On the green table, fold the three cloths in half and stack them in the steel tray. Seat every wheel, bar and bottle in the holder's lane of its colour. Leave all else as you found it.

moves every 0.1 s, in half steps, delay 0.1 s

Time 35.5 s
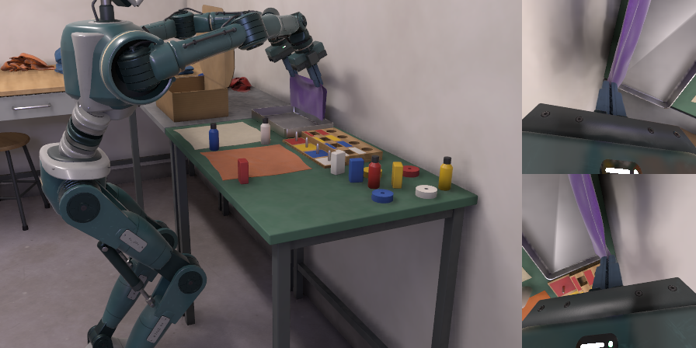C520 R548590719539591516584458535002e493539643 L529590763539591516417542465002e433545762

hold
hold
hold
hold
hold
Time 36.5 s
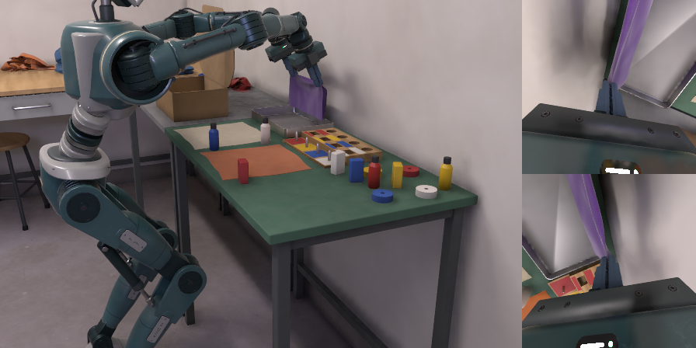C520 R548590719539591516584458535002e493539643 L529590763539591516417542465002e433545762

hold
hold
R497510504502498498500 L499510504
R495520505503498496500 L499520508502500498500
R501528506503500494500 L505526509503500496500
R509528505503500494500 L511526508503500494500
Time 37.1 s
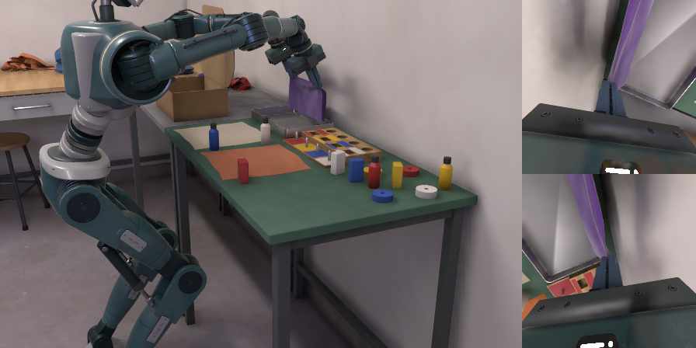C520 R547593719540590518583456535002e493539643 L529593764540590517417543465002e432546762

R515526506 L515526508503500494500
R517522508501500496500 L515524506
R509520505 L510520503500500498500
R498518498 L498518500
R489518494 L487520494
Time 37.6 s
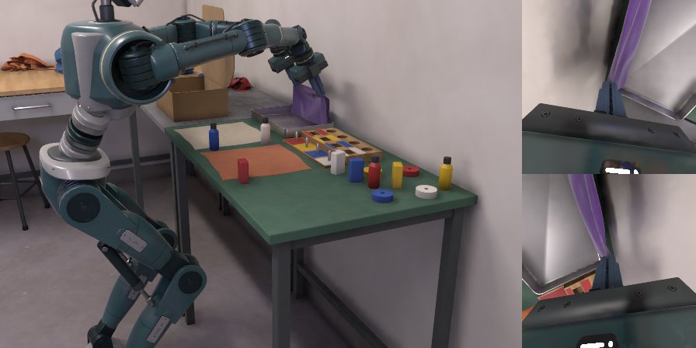C520 R550599721543588518581453535002e493544645 L532599766543589518418546466002e434550761

R481520491499500504500 L481522493499500504500
R477524493499500506500 L475528494497498506500
R475526490497500506500 L471532492497500506500e488502516
R473526490497500506500 L469538494497500506500
R471528492 L466544495497500508500
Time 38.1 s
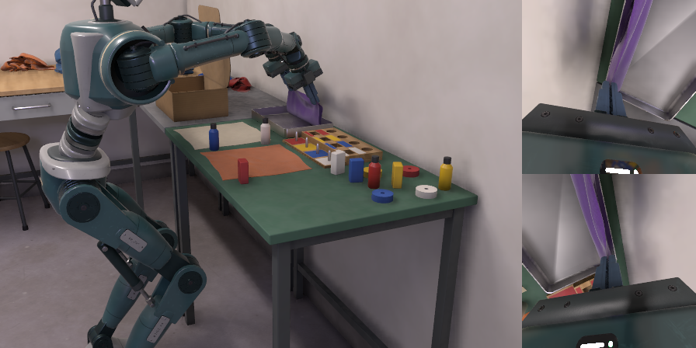C520 R544605718540590518583456535002e495544641 L527603762542589517418545466002e431551765

R473532492497500504500 L464550499497498510500
R471532492497500506500 L469542492
R472528486497500506500 L467532487497500506500
R471530488497500506500 L467536487497500506500
R471532492e503500494 L467540491497500506500
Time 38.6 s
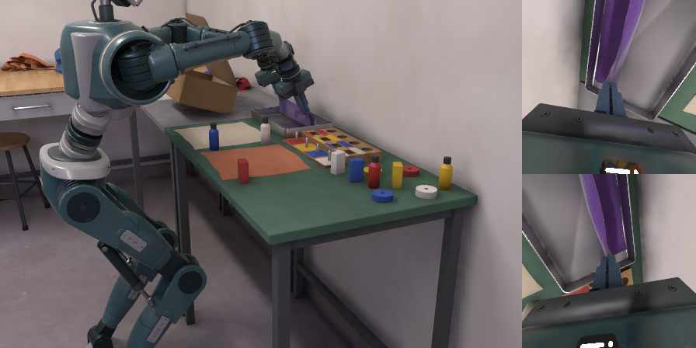C520 R537612715537591516584459536002e497544637 L519611760537591516416541465002e426553769

R471532490497500504500e501496492 L467540491499500506500
R473530488497500506500 L469538490497500506500
R473532488497500506500 L471536488497500508500
R475530490497500504500 L471534490
R479524491497500504500 L473530492499500506500e491504509
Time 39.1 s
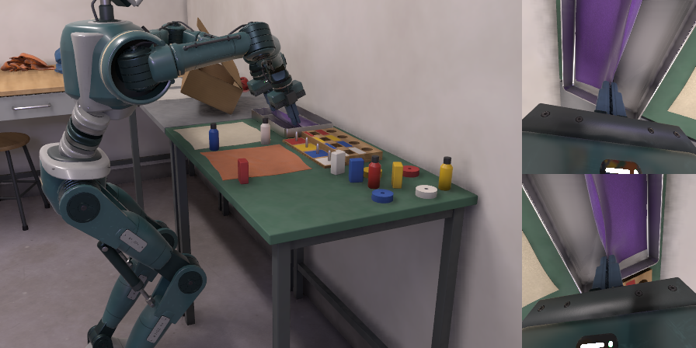C520 R529621711533593514586464537002e498545635 L511620756533593514414536464002e423556772

R481520493 L477526493e494502503
R485516494500500502500 L483522494e493502505
R492510497
L496508501
hold
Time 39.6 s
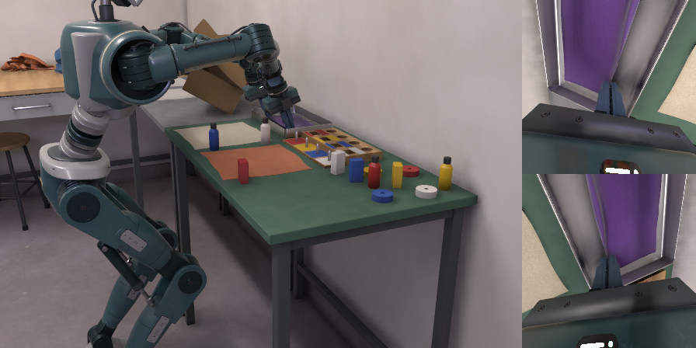C520 R525625710531594514586466537002e498545634 L507624755532594514413535464002e421557774

R500502502
hold
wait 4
R500500500500500500510 L498506500498500500510
R502500500500500500508 L498504500498500500508
R502500500 L500504502500500502500
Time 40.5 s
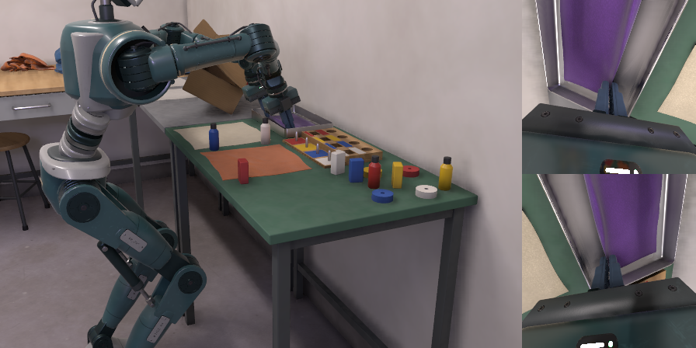C520 R524625710531594514586466537009e498545634 L507624755532594513414535464008e420557774

hold
R500500500500500500510 L500504500500500502510
hold
R502500502 L498502500500500500500
hold
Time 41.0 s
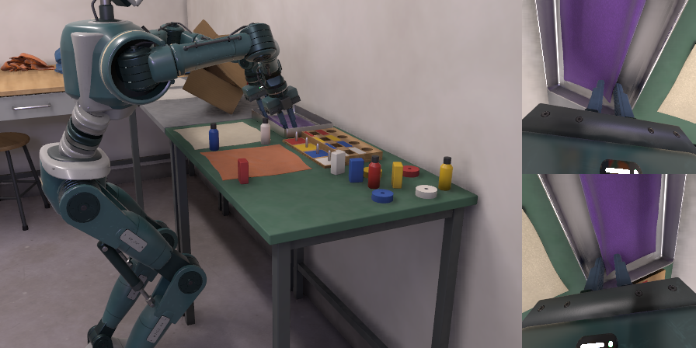C520 R525625710532594514586465537020e498545634 L507624755531594513413534463020e421557774

L500502502
R500500500
R500496500 L500500500
R498490500 L496492497
R494484497 L492486497
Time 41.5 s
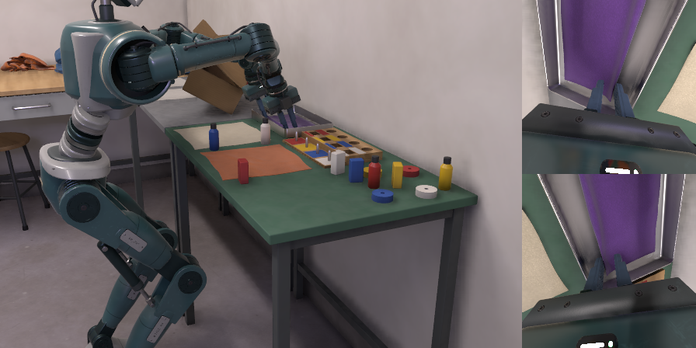C520 R525624710532594514586465537020e498545634 L507624755532594514413534463020e420557774

R492476497 L490476497
R492468497 L492468497
R494454497 L494456497
R498442498 L498442500
R502432500 L502430500
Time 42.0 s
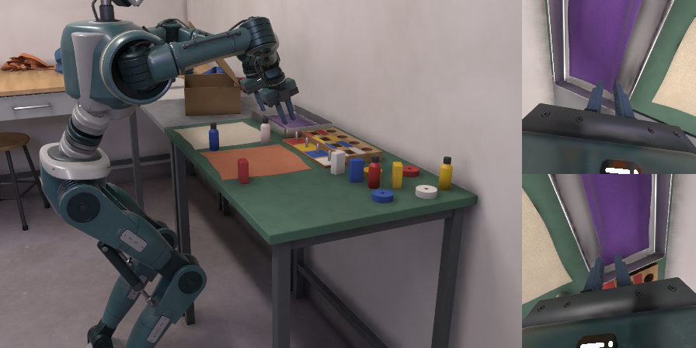C520 R523616709532594514586465537020e498540632 L505616754531594513413534464020e418553775

R504424503 L504422503e496462497
R506416503 L504416503e501460494
R504412503 L506412503e501460492
R506418503 L508418503e503464490
R508430503 L508430503e503472490
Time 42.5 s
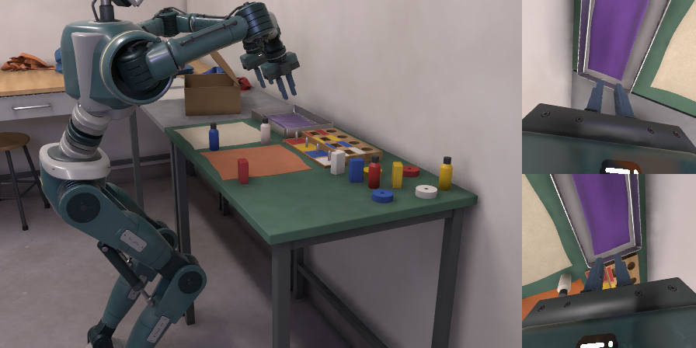C520 R524595709532594514586465537020e496531629 L506595755531594513413534464020e418544774

R506458503 L506458501e503482492
R502484500 L502484500
hold
hold
R498504488500500502500 L497498494498492498500
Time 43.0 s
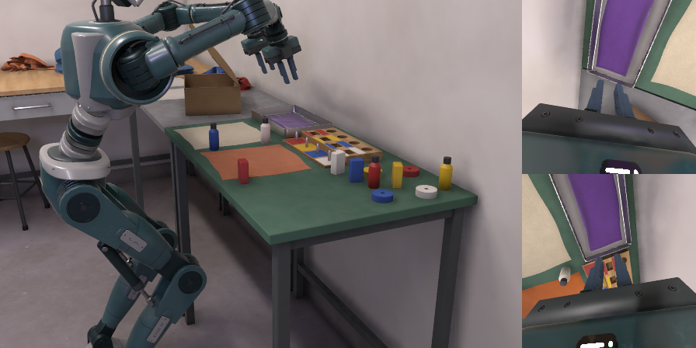C520 R525585710532594514586466537020e494527629 L507585755531594513413534464020e419539773

R494506473497500504503 L494496485494486497503
R492508458497500504500 L491492475493478495500
R489510450497500506500 L490490470491474495500
R488510444497500508500 L488488468489472494500
R488510444497500508500 L488488468489472494500
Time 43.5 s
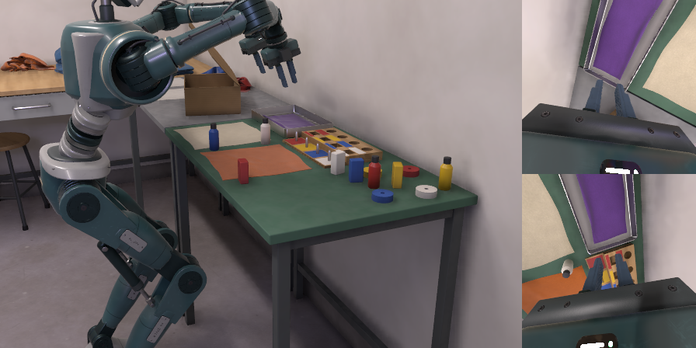C520 R523586703529595513587468537023e496527622 L505584751532594513420535452023e418539773

R488510444497500506500e503494450 L488488468489470494500
R488510442497500506504e501494450 L489488466489470494504
R488510442497500508500 L489488466489470494500
R486510443497502508505 L488488468489470494500
R486510443495502507500 L488488468489470492500e501484494
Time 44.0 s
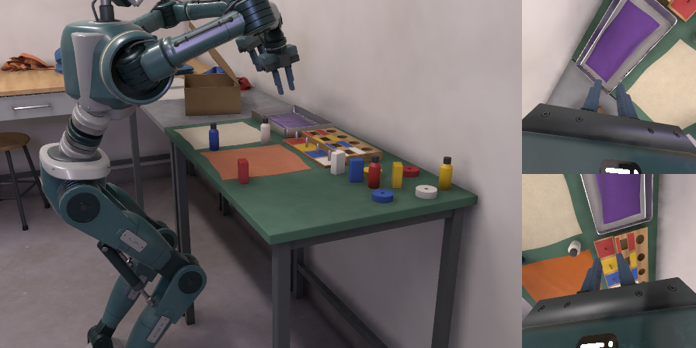C520 R519589686523597510589475538027e497526608 L502580741534593513440532426027e418537772

R488510442495500507500 L486488468489470492503
R488510442497500508500 L487490466489470494500
R488510444497500508503 L489490466489472494500
R488508444497500506500 L488488468491472495500
R488508444497500506500 L488488470491470495503
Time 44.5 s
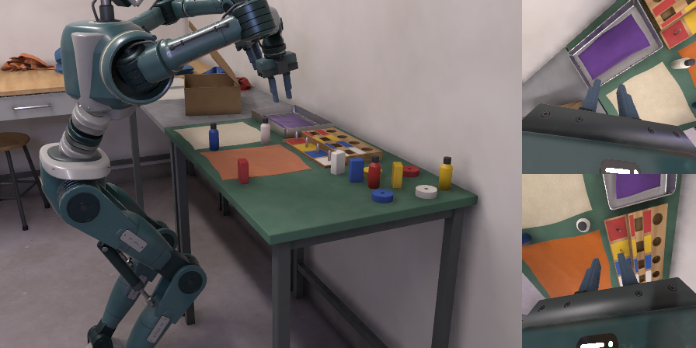C520 R516592672517598508591482538032e497528594 L499577733536592513463527411030e419534771

R488510442497500508500 L488488468489470494500
R488510442495500507503 L489488466487470494500
R486510443495500507500e486508454 L487488466489470494500
R486510443497500508500e484508455 L486488468489470494503
R488510442497500506500 L488488468489470494500
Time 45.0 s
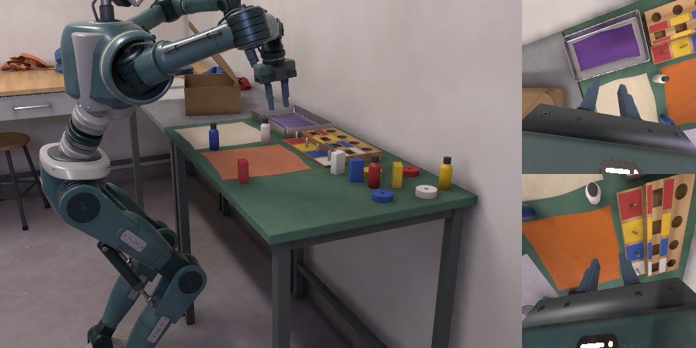C520 R512594657511599505591488539035e494531580 L495574725537592514490519402033e421531768

R488510442497500506503 L488488468489472494500
R488508442497500508500 L488488468489470492500e506482485
R486508443497500508500 L488488468489470492503
R486510443495500507500 L486490468491472495500
R487510446495500505500 L488490470491472495500
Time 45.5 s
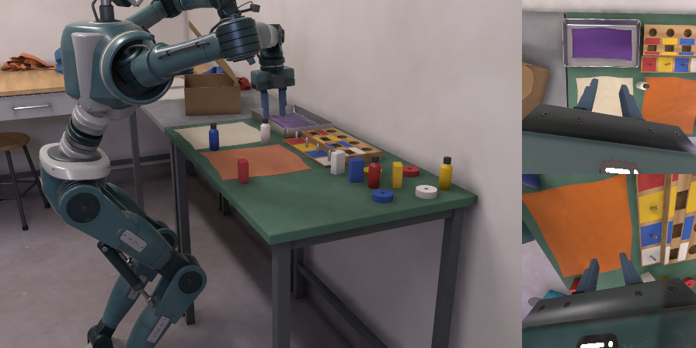C520 R508597640504600502592495539038e488536567 L492570715539591516522507403039e422527765

R490508454497500506500 L491490475491476495500
R493504467497500504503 L493494481492484497500
R496502483 L495498491496492499500
hold
hold
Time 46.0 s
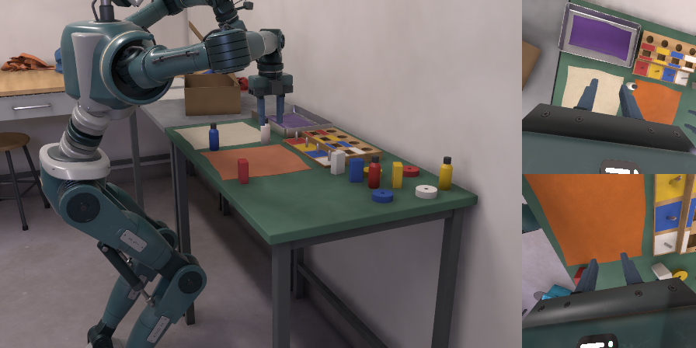C520 R506599629500600500592500539041e484540559 L489568709539591516539500408039e424525762

hold
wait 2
L498498498502494498500
L495496495502486498500
L491496493502478498500
L489496492505472497500
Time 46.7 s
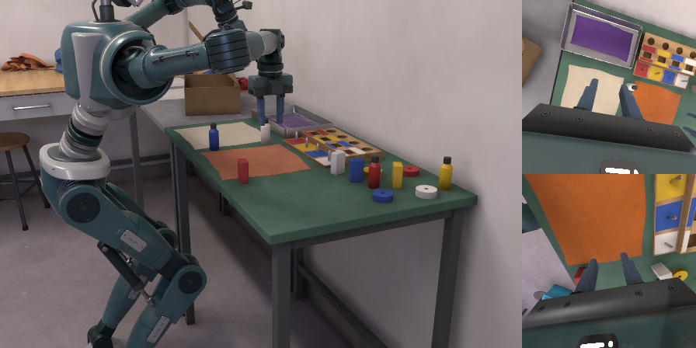C520 R506599629500600500592500539041e484540559 L489568709539590519544501410039e425524760

L487494492506468497500
L485494492505468497500e510476469
L485494492505468497500e508476469
L485496490505470497500
L487494490505470497500
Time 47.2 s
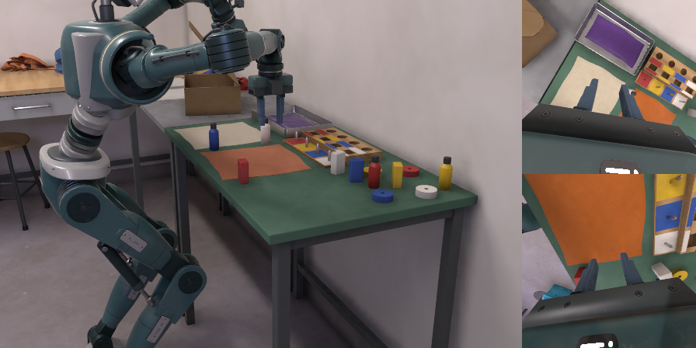C520 R506599629500600499592500539041e484540559 L485567707534588534567502426039e428518753

L485494490505470497500e505472464
L485494490505468497500e498462459
L485494492505468497500e500468460
L485494492504470499500e500472460
L483496490504470499500e496468457
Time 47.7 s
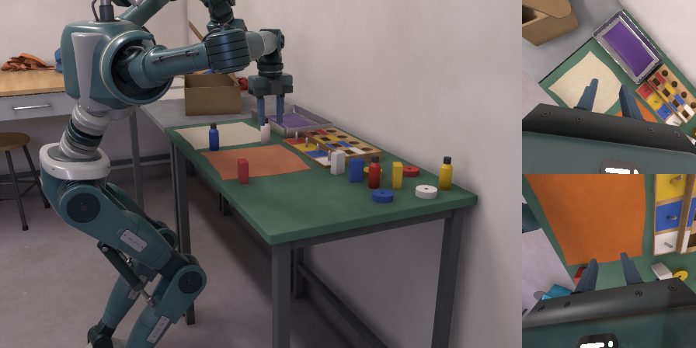C520 R506599629500600500592500539041e484540559 L481565704525585546586503449039e429511743

L484494488505468497500e493466453
L483494490505468497500e491468452
L485494490505470497500e494476457
L485494490505470497500e496480457
L483494490505470497500e492478454
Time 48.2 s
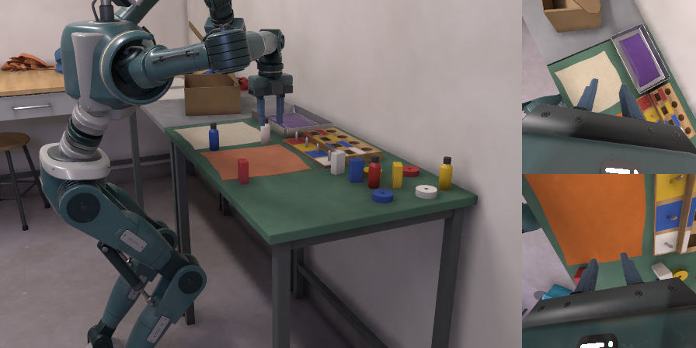C520 R506599629500600499592500539041e484540559 L477564701512582556597502476039e427503731

L484494488505470497500e489478452
L487496490504476499500e492482458
L491498493502482498500e494488471
Le496494485
L498500500500498500500
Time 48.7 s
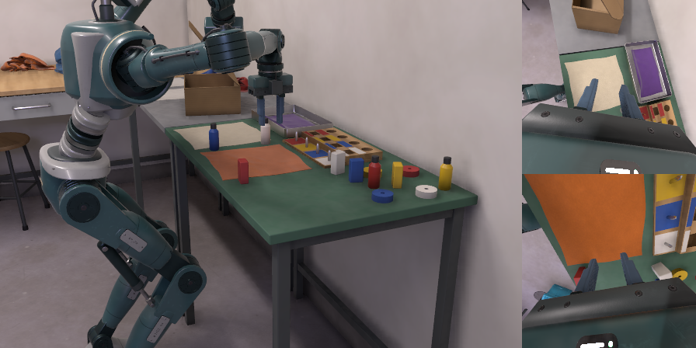C520 R506599629500600500592500539041e484540559 L473562699500580560600500501039e425498720

hold
hold
R500500498 L503504496500508502500
R501502496 L505508495499516506500
R501504496 L507514491499524508500
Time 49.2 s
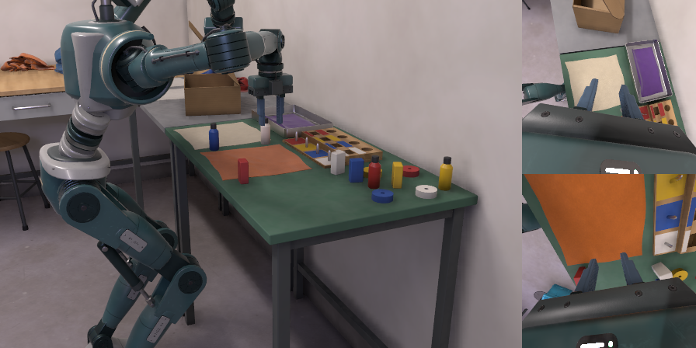C520 R506599629500600500592500539041e484540559 L473563698500580560600501498039e425498720

R499504496 L510518487499532510500
R499504494 L510520485496534512500
R499504494 L510520485496534512500
R499504494 L508518485498536512500
R499504494 L508520485498536512500
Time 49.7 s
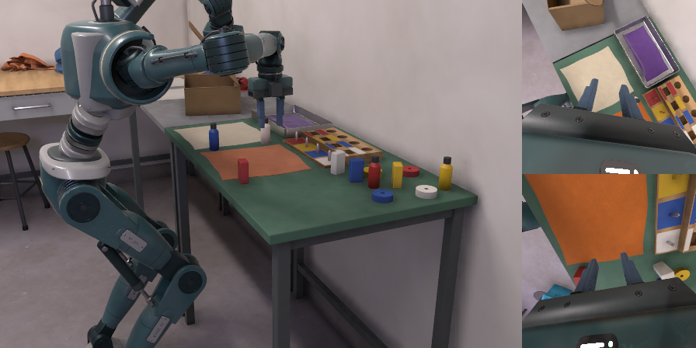C520 R506600628500600500592500539041e483541558 L476568695510582557594511469039e428501722

R499506494 L508520485498534512500
R499506496 L510520485496534512500
R499504496 L508520485496534512500e505508507
R499504494 L508520485498534512500
R499504494 L508518483498534512500
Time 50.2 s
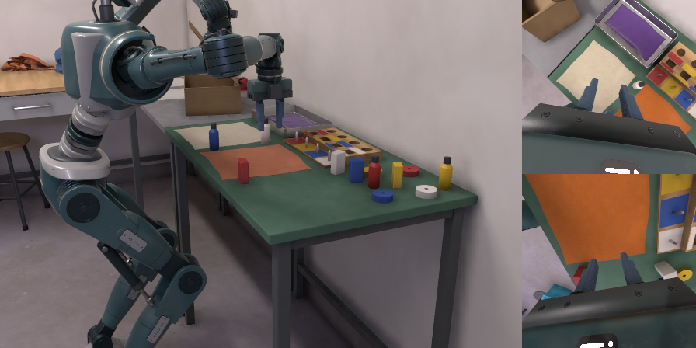C520 R505601626500600500592500539041e482542556 L478573691518585550577519440039e430504724

R501504494 L508520483496536512500
R501504496 L508520485496536512500
R499504496500502500500 L508520485499534510500
R499504494 L508520485499534510500
R499504494 L508520483496534512500
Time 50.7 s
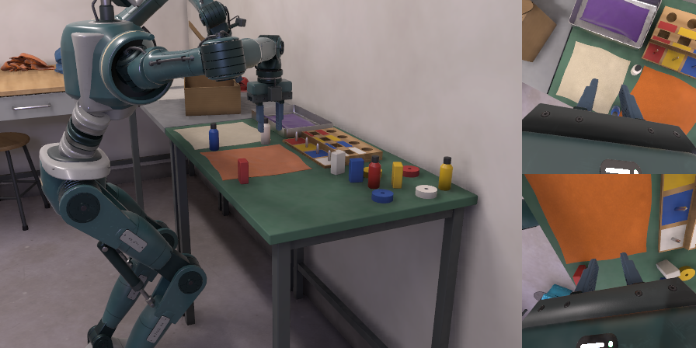C520 R505602625500600500592500539041e481543555 L480579686524588542551525418039e433508727

R499504494 L506520483496534512500
R499504494 L506520483498534512500
R499504494 L506520485498534512500e509514507
R499504496 L508520485498536512500e509514507
R499504496 L506520485496536512500e511518510
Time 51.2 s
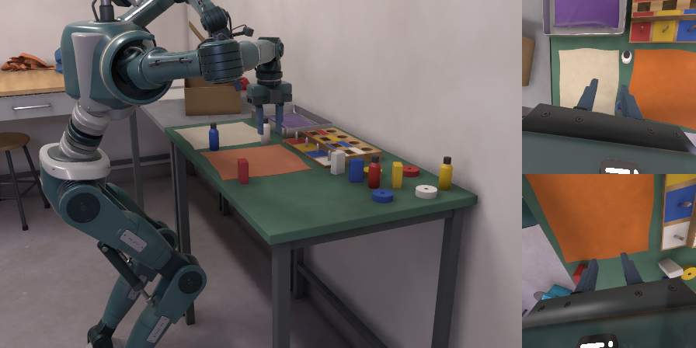C520 R505603623500600500592500539041e480544554 L482584682526592531519527406039e436512730

R499506496 L506520483496534512500
R499504494 L506520483498534512500
R499504494 L506520485498534512500
R501504494502500500500 L504520484496534512500
R501504496 L504520484497534510500
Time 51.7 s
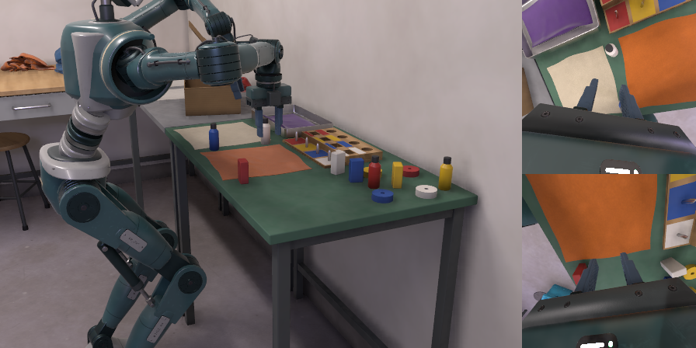C520 R504605622500600500592500539041e479545552 L484590677524595520484524404039e439518732

R499504494 L506520483499534510500
R499504494 L506520483498534512500
R499504494 L504520484498536512500
R499504496 L504520484496536512500e508518501
R499504496 L504520484496534512500e510522497
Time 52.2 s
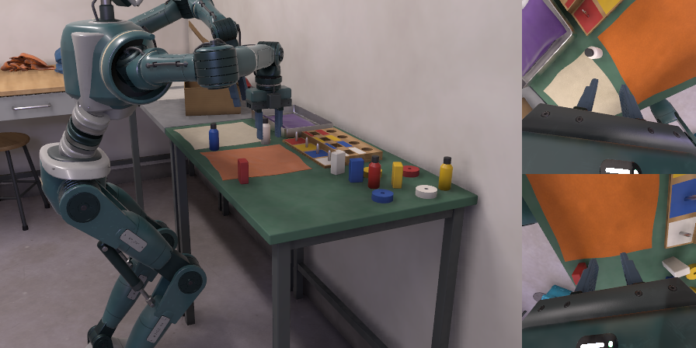C520 R504606621500600501592500538041e478547551 L485595673519598511452519414039e443525733

R499504494 L504518484498534512500e512526498
R499504494 L504520484498536512500e513528496
R499504494 L504520484498534512500e511526495
R499504494 L504520486498534512500e511526493
R499504494 L504518486496534512500
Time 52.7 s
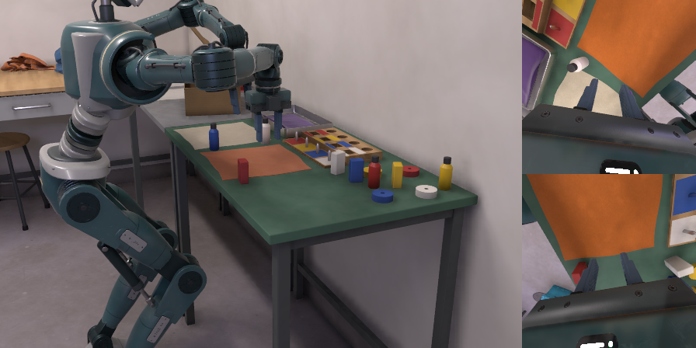C520 R504607619500600501592500539041e477548550 L486600669510599504425510434039e446532732

R499504496 L504518484496534512500
R499504496 L502518484499534510500
R501504496 L502516488499528508500
R501504496 L501512492499520506500
L503506496499510504500
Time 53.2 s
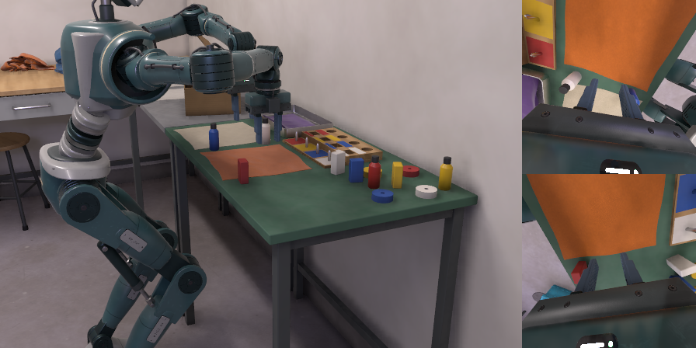C520 R504608618500600501592500539041e476549549 L487605665501600500409501458039e449539729

hold
hold
hold
R498512500500502500500 L498516500500502500500
R496528499500504500500 L498532500500504500500
R494544499500504502500 L498548498500506500500
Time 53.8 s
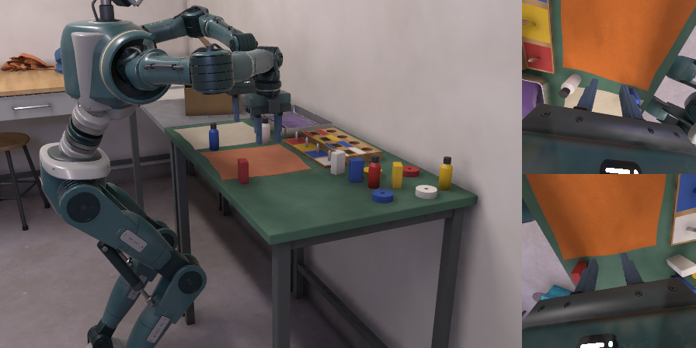C520 R504609618500600501592500538041e476549549 L487606665500600500408500462039e449541729

R494550501500506500500 L500556498500506498500e505522497
R496550501498506500500 L498560498498504500500e505524497
R496548499500504500500 L498554500498504500500
R498542500500502500500 L498548500
R498534500 L500540500
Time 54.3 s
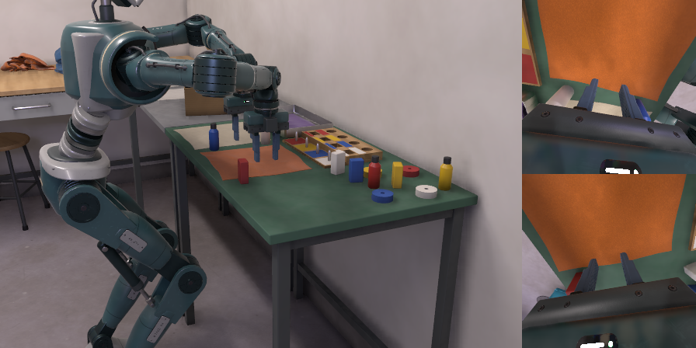C520 R502621618499600500594501534041e477551550 L487621664500600499406500466039e450548728

R500526500 L500530500
R500518500e502514500 L502522500
R500514500 L500516500
R498512500 L500512500
R500506500 L500506500
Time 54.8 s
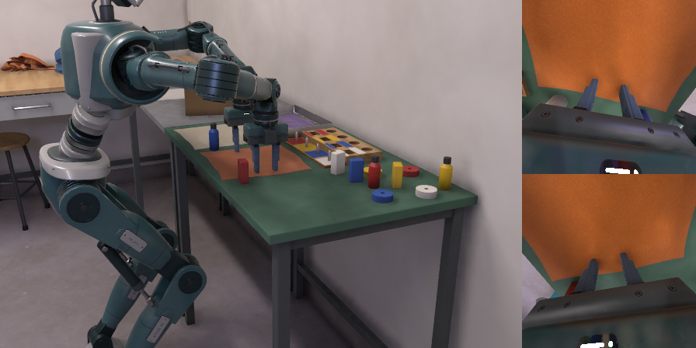C520 R502628618499600500594501533041e478554550 L487629664500600499406500466039e451552727

hold
hold
R500506500500500500491 L500506500502500500494
hold
hold
hold
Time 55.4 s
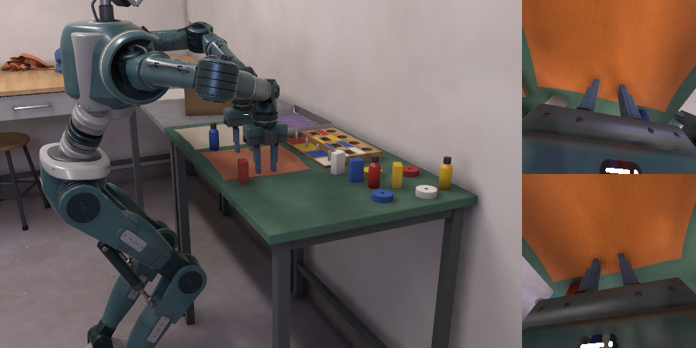C520 R502628618500600500594500533033e478554550 L487629664500600500406500466034e451552727

R500506500500500502497 L502506500500500500494
R500506500500500502497
hold
hold
R500506500502500500492 L502506500500500498494
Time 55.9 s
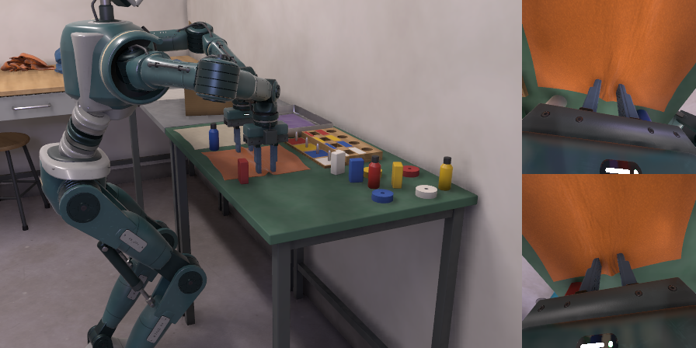C520 R502628618500600500594500533030e478554550 L487629664500600500406500466029e451552727

hold
hold
hold
hold
hold
R502502500500500500503 L502500500500500500500
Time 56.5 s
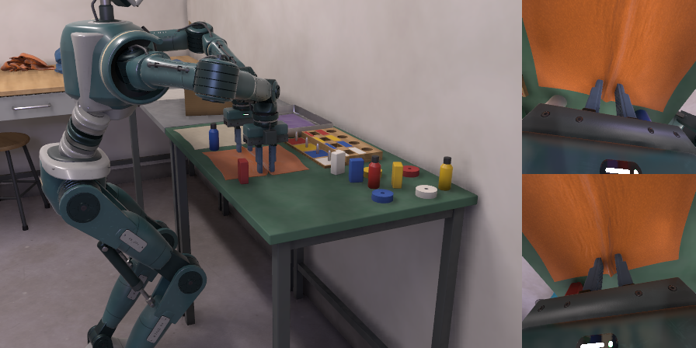C520 R502628618500600500594500533023e478554550 L487629664500600500406500466023e451552727

hold
R500502500 L502502500500500500503
hold
hold
R500504500 L498504500500500500497
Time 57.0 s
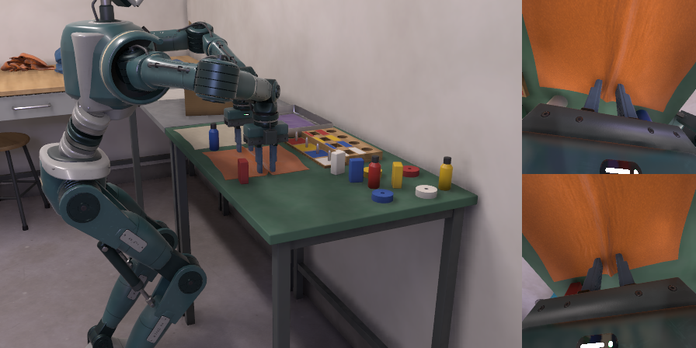C520 R502628618500600500594500533025e478554550 L487629664500600500406500466026e451552727

R500506500500500500492 L498504500500500500490
hold
L502506500500500500504
hold
hold
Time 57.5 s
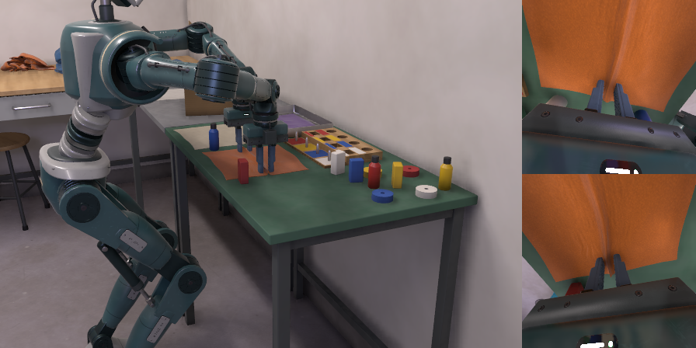C520 R502628618500600500594500533018e478554550 L487629664500600500406500466020e451552727

R502506500500500500495 L498504500500500500492
hold
hold
hold
R500506498500500500495 L502504500500500500497
